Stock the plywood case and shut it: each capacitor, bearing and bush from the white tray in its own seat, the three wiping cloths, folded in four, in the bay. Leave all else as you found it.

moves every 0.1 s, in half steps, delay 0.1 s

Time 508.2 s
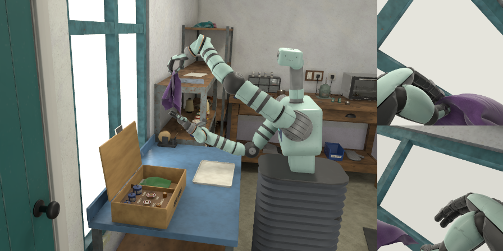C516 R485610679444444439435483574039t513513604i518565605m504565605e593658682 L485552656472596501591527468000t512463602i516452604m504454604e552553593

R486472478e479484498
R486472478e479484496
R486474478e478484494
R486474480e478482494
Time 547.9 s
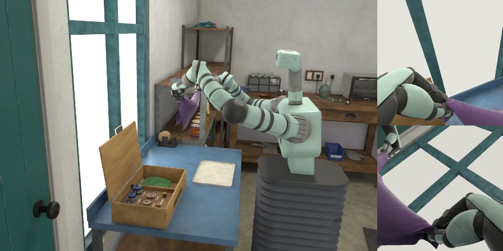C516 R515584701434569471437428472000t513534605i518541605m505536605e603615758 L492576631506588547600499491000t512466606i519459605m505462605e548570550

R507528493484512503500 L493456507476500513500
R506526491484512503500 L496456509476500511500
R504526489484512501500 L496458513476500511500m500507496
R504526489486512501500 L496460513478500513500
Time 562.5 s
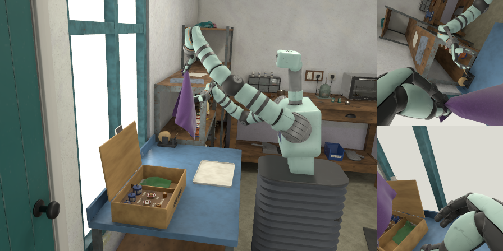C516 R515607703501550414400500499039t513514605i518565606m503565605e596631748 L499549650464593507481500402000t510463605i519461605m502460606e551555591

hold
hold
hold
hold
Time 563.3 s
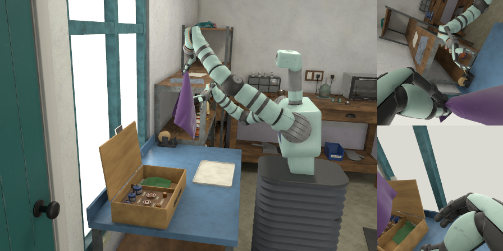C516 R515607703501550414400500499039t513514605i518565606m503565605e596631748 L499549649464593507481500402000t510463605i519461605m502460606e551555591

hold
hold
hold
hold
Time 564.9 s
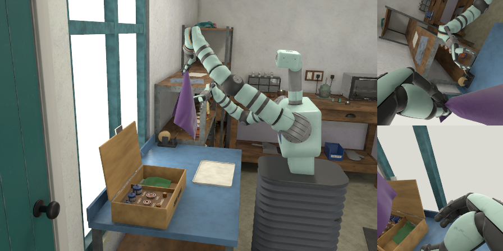C516 R515607703501550414400500499039t513514605i518565606m503565605e596631748 L499549649464593507481500402000t510463605i519461605m502460606e551555591

hold
hold
hold
hold
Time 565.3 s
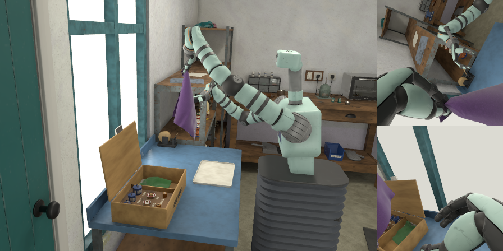C516 R515607703501550414400500499039t513514605i518565606m503565605e596631748 L499549649464593507481500402000t510463605i519461605m502460606e551555591

hold
hold
hold
hold
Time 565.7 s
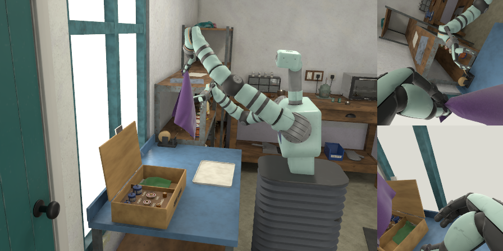C516 R515607703501550414400500499039t513514605i518565606m503565605e596631748 L499549649464593507481500402000t510463605i519461605m502460606e551555591

hold
hold
hold
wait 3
R502496498 L507498496501504504500
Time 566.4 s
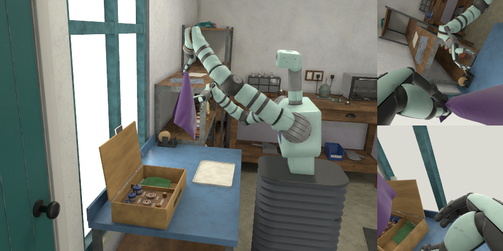C516 R515607703501550414400500499039t513514605i518565606m503565605e596631748 L499549649464593507481500402000t510463605i519461605m502460606e551555591

R500496498500498500500 L509498496502508508500
R497496496500496500500 L509498496504512509500
R497496496500494500500 L510498498504514509500
R497494496500494500500 L510500498504514511500
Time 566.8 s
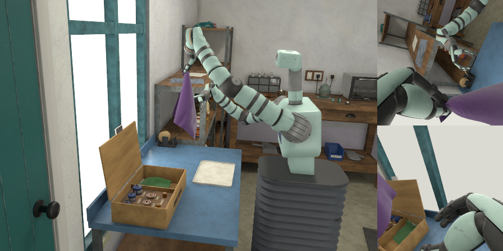C516 R514607703503550414400500497039t513514605i518565606m503565605e594630747 L500549650459591511474500403000t510463605i519461605m502460606e549557587

R498494498500494500500 L510498500504514511500
R498496498500494500500 L510498498502514512500
R497496496500494502500 L512498498502514512500e495508485
R497496496500494500500 L512498498504514511500
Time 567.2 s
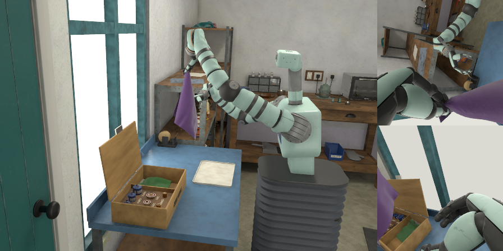C516 R513606703507550414400500492039t513514605i518565606m503565605e592629746 L501549650452586517464499407000t510463605i519461605m502460606e547560583

R497494496500496500500 L510498498504514511500
R498496498502496500500 L508496498504514511500
R498496498502494500500 L510498498502514512500
R497494496500494500500 L510500498502516512500
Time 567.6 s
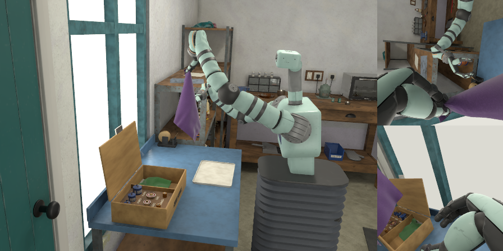C516 R512606703511551414401500488039t513514605i518565606m503565605e590628746 L503549651447581525455498411000t510463605i519461605m502460606e546563581

R495496497500494500500 L510498498504516509500
R497496496500494502500 L510498498504514509500
R498496498500496502500 L510498498504514511500
R498496498500496500500 L510498498504514511500
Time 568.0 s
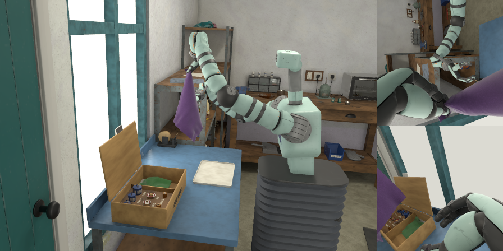C516 R511606703514550415401500483039t513514605i518565606m503565605e589627745 L504549651444576533445496417000t510463605i519461605m502460606e544566579

R497496496500494500500 L510498498502514512500
R497496496500494500500 L508498498502514512500
R496494499500494500500 L508498500502514512500
R498494498500494500500 L510498500504514511500
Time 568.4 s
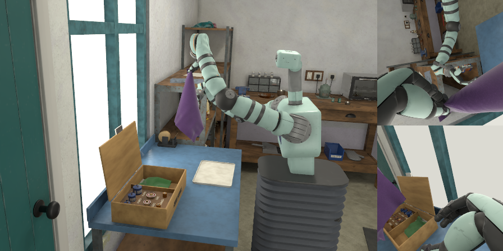C516 R510606703518550415402500479039t513514605i518565606m503565605e586625744 L505549652441570541437492423000t510462604i519461605m502460606e543568579

R498496498500496500500 L510498498504514511500
R497496496500496500500 L510498498504514511500
R497496496500494500500 L508498498502514512500
R497496496500494500500 L508498498502514512500
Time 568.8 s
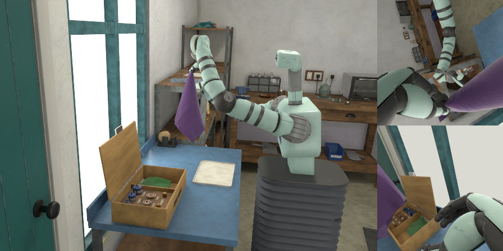C516 R509605703521550416403500475039t513514605i518565606m503565605e584623743 L507549653440564549430488429000t510462604i519461605m502460607e542571578

R497494496500494500500 L510498498504514511500
R498496498500494500500 L508498498505514513500
R498496498 L508498498502514512500
R497496496500496502500 L508498498502514510500
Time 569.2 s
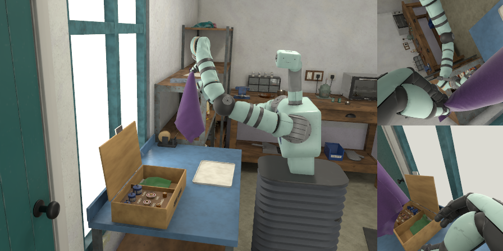C516 R508605703525550417404500471039t513514605i518565606m503565605e582622741 L508549653440557557424483437000t510462604i519460605m501459607e542573578

R499496496502496502500 L508498498504512509500
R500496498502496500500 L506498499504508507500
L505498497501506506500
hold
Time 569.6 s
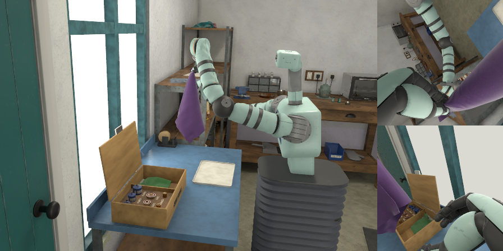C516 R507605703528550418405500468039t513514605i518565606m503565605e581620741 L509549654441552562421479443000t510462604i519461605m501459607e541575578

hold
hold
R502496498
hold
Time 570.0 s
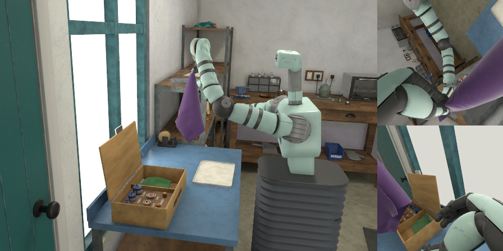C516 R508605703528550418405500468039t513514605i518565606m503565605e581620741 L509549654442552563420479443000t510462604i519461605m501459607e541575578

hold
hold
hold
hold
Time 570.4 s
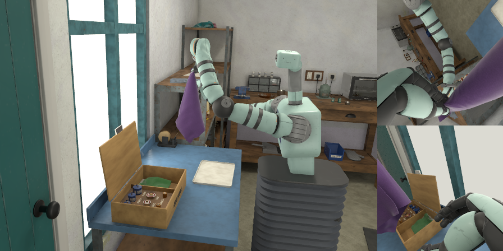C516 R507605703528550418405500468039t513514605i518565606m503565605e581620741 L509549654442552563420479443000t510462604i519461605m501459607e541575578

hold
hold
hold
hold
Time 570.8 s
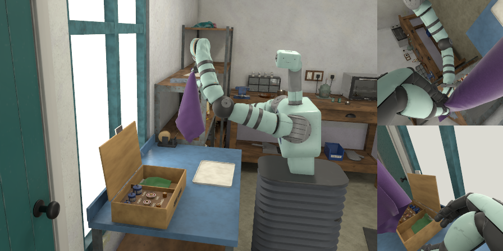C516 R507605703528550418405500468039t513514605i518565606m503565605e581620741 L509549654442552563420479443000t510462604i519461605m501459607e541575578

hold
hold
R501494494498496500500
R497492486496490499500
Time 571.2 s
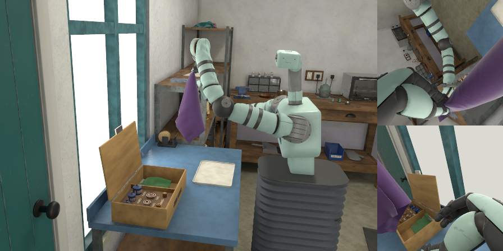C516 R507605703529550418406500467039t513514605i518565606m503565605e580620740 L509549654442552563420479443000t510462604i519461605m501459607e541575578

R496488480495484497500
R493488475495482497500
R493486473496482499500
R495486474496480499500
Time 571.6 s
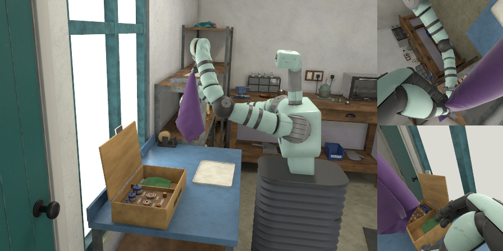C516 R506603698540546421411500455039t513514605i518565606m503565605e575615735 L509549654442552563420479443000t510462604i519461605m501459607e541575578

R495486474495480497500
R493486475495482497500
R494488479495484497500
R496488480496486499500
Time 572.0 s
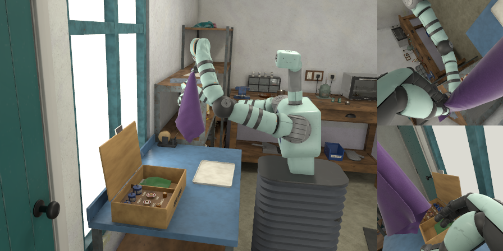C516 R504600694552542426418500443039t513514605i518565606m503565605e568607728 L509549654442552563420479443000t510462604i519461605m501459607e541575578

R499490484498488498500e476468460
R502492487498492500500e481476467
R504496491500496500500
R505496497
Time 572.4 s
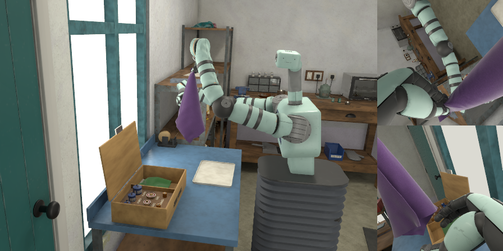C516 R503599691557540428422500437039t513514605i518565606m503565605e565603723 L509549653442552563420479443000t510462604i519461605m501459607e541575578

hold
hold
hold
hold
hold
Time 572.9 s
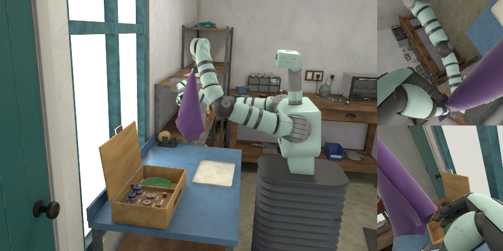C516 R503599691557540429422500437039t513514605i518565606m503565605e565603723 L509549654442552563420479443000t510462604i519461605m501459607e541575578

R508496498
hold
hold
hold
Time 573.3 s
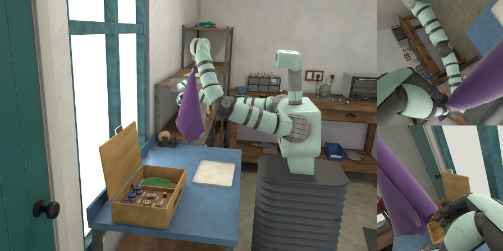C516 R504599692557541429422500437039t513514605i518565606m503565605e565603723 L509549654442552563420479443000t510462604i519461605m501459607e541575578

R502498491
R498498482t500501500i500499500m500499500
R497496474
R496496470t500502500i500498500m500498500
R496498468t500505499i500497499
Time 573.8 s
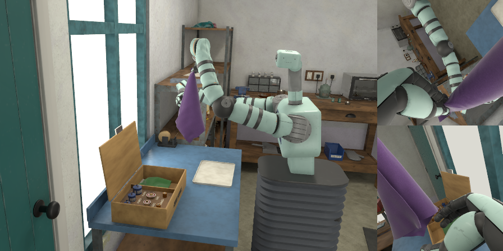C516 R503599688557540429422500437038t513514605i518564606m503565605e564603721 L509549654442552563420479443000t510462604i519461605m501459607e541575578

R498500468t500502500i500498500m500498500
R500500469t500505499i500497499
R502502471t500500501i500499501m500498500
R504502471t500504500i500498500
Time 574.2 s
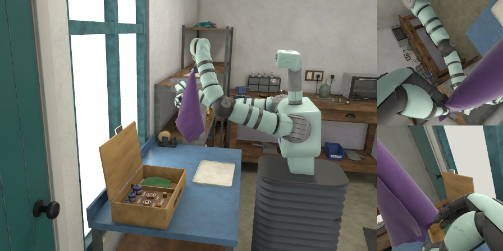C516 R501600681557541429422500437031t513518604i518561605m503563605e563605718 L509549653442552563420479443000t510462604i519461605m501459607e541575578

R506502470t500499501i500500501
R507502472t500499500m500499500
R507502476
R509502482
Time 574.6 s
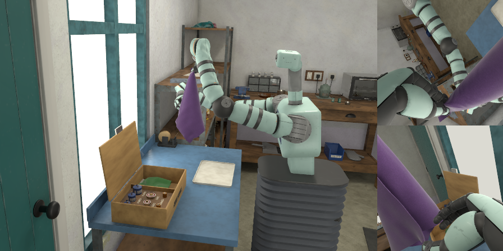C516 R502601675557541429422500437030t513518605i518561606m503561605e564609717 L509549653442552563420479443000t510462604i519461605m501459607e541575578

R507502486
Ri500500499
hold
hold
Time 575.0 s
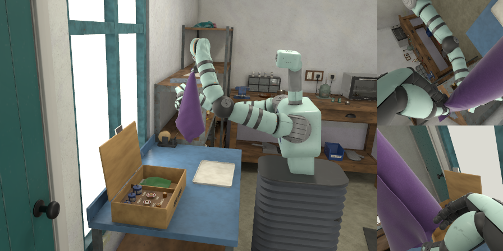C516 R502602673557541429422500438031t513517605i518561605m504561605e564611717 L509549653442552563420479443000t510462604i519461605m501459607e541575578

hold
R507498495
R510500490
R514504487
R517506484
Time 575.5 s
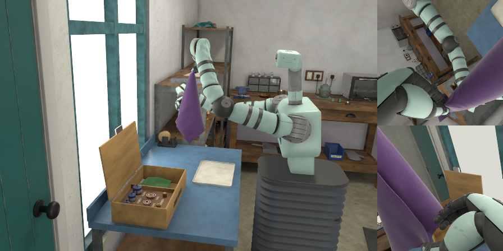C516 R503602672557541429422500438031t513517605i518561605m504561605e565613717 L509549653442552563420479443000t510462604i519461605m501459607e541575578

R519506484
R519506484
R519506484
R519506484
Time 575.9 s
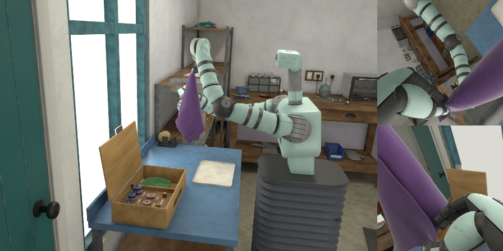C516 R507604669557541429422500438031t513517605i518561605m504561605e567619718 L509549653442552563420479443000t510462604i519461605m501459607e541575578

R515506485
R514504487
R513502491
R509500494
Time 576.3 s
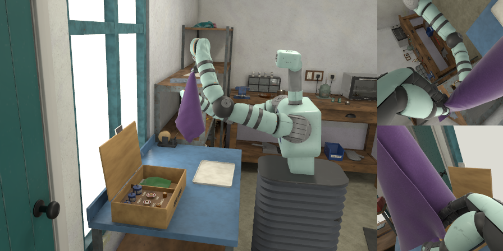C516 R510606666557541429422500438031t513517605i518561605m504561605e568622719 L509549653442552563420479443000t510462604i519461605m501459607e541575578

hold
R504498497
hold
hold
hold
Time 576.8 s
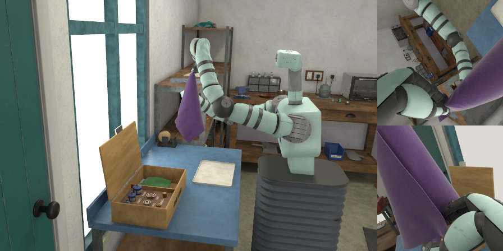C516 R510607665557541429422500438031t513517605i518561605m504561605e568623719 L509549653442552563420479443000t510462604i519461605m501459607e541575578

hold
hold
R502496502
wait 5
Rt500505500i500496500m500495500
hold
Rt500505500i500496500m500495500
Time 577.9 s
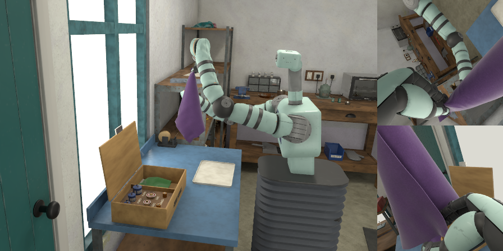C516 R510606666557541429422500438027t513519605i518559605m504559605e568623719 L509549653442552563420479443000t510462604i519461605m501459607e541575578

Rt500505500i500496500m500495500
Rt500504500i500496500m500495500
Rt500504500i500496500m500495500
Rt500504500i500496500m500494500
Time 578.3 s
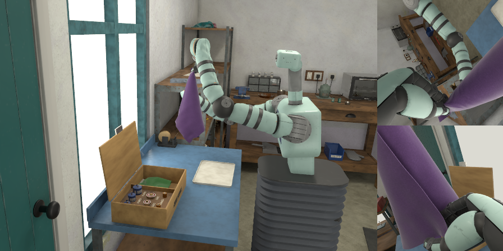C516 R510606666557541429422500438016t513525605i518555605m504553605e568623719 L509549653442552563420479443000t510462604i519461605m501459607e541575578

Rt500505500i500496500m500494500
Rt500505500i500496500m500494500
Rt500505500i500496500m500494500
Rt500505500i500496500m500495500
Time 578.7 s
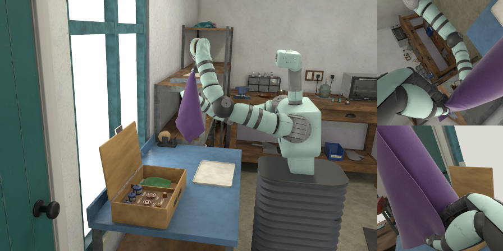C516 R510606666557541429422500438005t513530605i518550605m504546606e568623719 L509549653442552563420479443000t510462604i519461605m501459607e541575578

Rt500505500i500496500m500494499
Rt500505500i500495500m500494499
Rt500506499i500495500
Rt500508499i500495500m500496499
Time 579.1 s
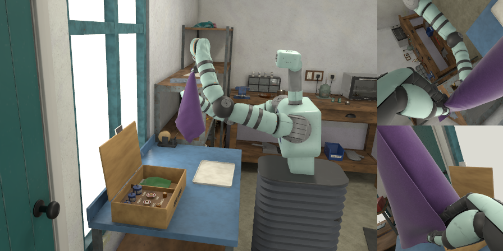C516 R510606666557541429422500438000t513533605i518546606m503542606e568623719 L509549653442552563420479443000t510462604i519461605m501459607e541575578

Rt500505499i500494499
Rt500503499i500493498
Rt500511496m501494497
Rt501520493i498489496m501492496
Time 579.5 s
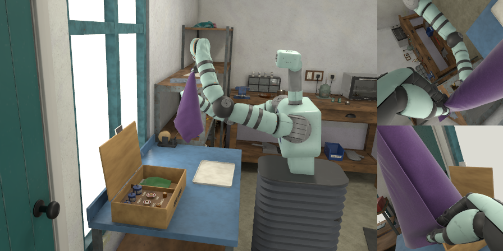C516 R510606666557541429422500438000t513532606i518543606m503541607e568623719 L509549653442552563420479443000t510462604i519461605m501459607e541575578

Rt502527489i498486493m501490494
hold
Ri499485493
hold
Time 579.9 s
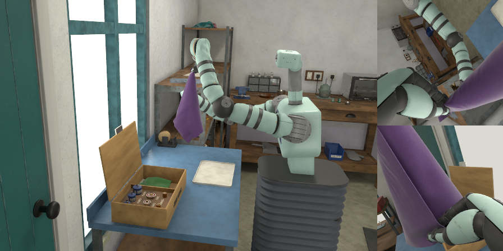C516 R510606666557540429422500438000t513534606i516543606m505541607e568623719 L509549653442552563420479443000t510462604i519461605m501459607e541575578

hold
hold
hold
hold
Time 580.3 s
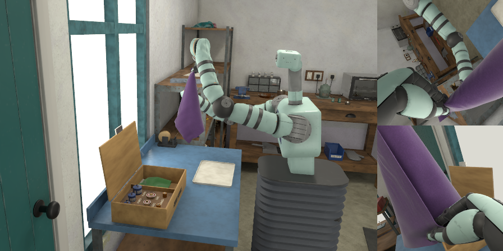C516 R510606666557541429422500438000t514535606i519543606m506541607e568623719 L509549653442552563420479443000t510462604i519461605m501459607e541575578

hold
hold
hold
hold
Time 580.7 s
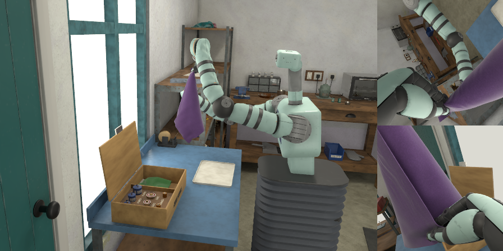C516 R510606666557541429422500438000t514535606i519543606m506541607e568623719 L509549653442552563420479443000t510462604i519461605m501459607e541575578

hold
hold
hold
hold
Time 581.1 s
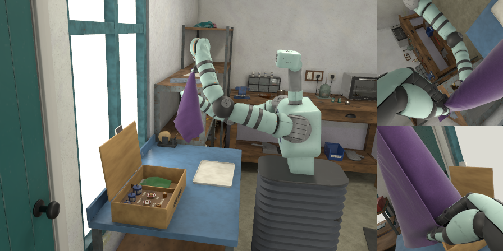C516 R510606666557541429422500438000t514535606i519543606m506541607e568623719 L509549653442552563420479443000t510462604i519461605m501459607e541575578

hold
hold
hold
hold
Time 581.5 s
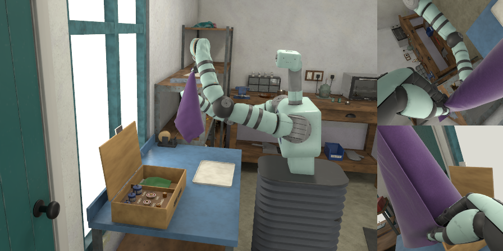C516 R510606666557541429422500438000t514535606i519543606m506541607e568623719 L509549653442552563420479443000t510462604i519461605m501459607e541575578

hold
R500498502502502502500 L500498498502496498500
R499496506505504503500 L497498496504492497500
R498494511505504503500 L497500496505490497500
R498496511505506503500 L495500495505488495500
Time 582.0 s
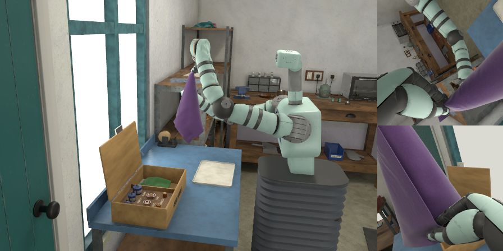C516 R509606667555543428421500439000t514535606i519543606m506541607e568622720 L508549653439551561423482439000t510462604i519460605m501460607e541576577

R498496511507506505500 L493502495505486495500
R496494513509506504500 L493502495507486495500
R497494515509508504500 L493500495507484495500
R497494515509508504500 L493502495507482493500
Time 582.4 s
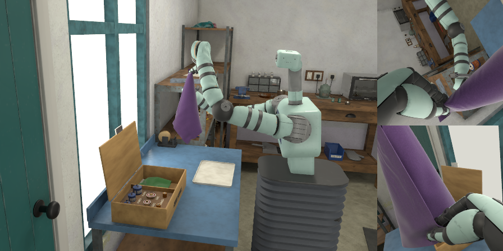C516 R508606670550549428417501444000t514535606i519543606m506541606e569621722 L506550652435551556430488430000t510462604i519460605m502460607e540579574

R495494515509508506500 L493504495507482493500
R495492517509508506500 L491504494509482494500
R495492517509508506500 L488504492509480492500
R493492518511510506500 L489504494509480492500
